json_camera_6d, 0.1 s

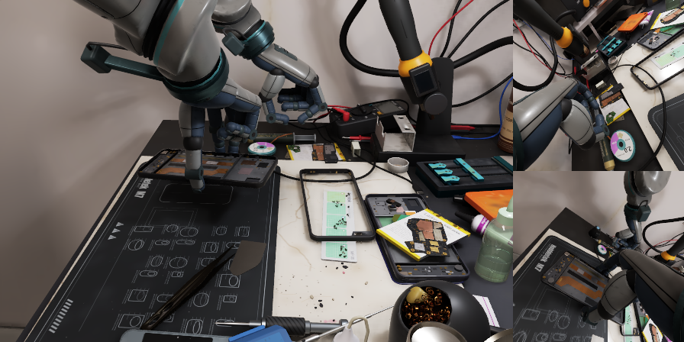R -53 -10 564, 0 88 48, 33 -45 83, 72, tips 15 3 122, 23 90 123, 6 90 123, -8 29 65, -17 30 57. L 59 -74 745, 0 88 47, -100 3 -6, 0, tips 18 -34 104, 19 -62 105, 6 -36 87, -9 -31 79, -18 -33 71. Camera 330, -1 -88 -47
{"right": {"position": [-0.053, -0.010, 0.564], "rotation": [-0.944, -0.159, 0.288, 0.329, -0.454, 0.828], "gripper": 0.072, "thumb": [0.015, 0.003, 0.122], "index": [0.023, 0.090, 0.123], "middle": [0.006, 0.090, 0.123], "ring": [-0.008, 0.029, 0.065], "little": [-0.017, 0.030, 0.057]}, "left": {"position": [0.059, -0.074, 0.745], "rotation": [0.068, 0.467, -0.882, -0.998, 0.029, -0.061], "gripper": 0.000, "thumb": [0.018, -0.034, 0.104], "index": [0.019, -0.062, 0.105], "middle": [0.006, -0.036, 0.087], "ring": [-0.009, -0.031, 0.079], "little": [-0.018, -0.033, 0.071]}}

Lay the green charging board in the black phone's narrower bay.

{"right": {"position": [-0.053, -0.011, 0.563], "rotation": [-0.944, -0.160, 0.288, 0.329, -0.455, 0.827], "gripper": 0.057, "thumb": [0.015, 0.015, 0.122], "index": [0.023, 0.083, 0.123], "middle": [0.006, 0.084, 0.123], "ring": [-0.008, 0.029, 0.063], "little": [-0.016, 0.030, 0.058]}, "left": {"position": [0.061, -0.071, 0.747], "rotation": [0.068, 0.469, -0.881, -0.998, 0.035, -0.058], "gripper": 0.000, "thumb": [0.018, -0.034, 0.105], "index": [0.019, -0.062, 0.105], "middle": [0.006, -0.037, 0.086], "ring": [-0.009, -0.031, 0.078], "little": [-0.018, -0.033, 0.071]}}
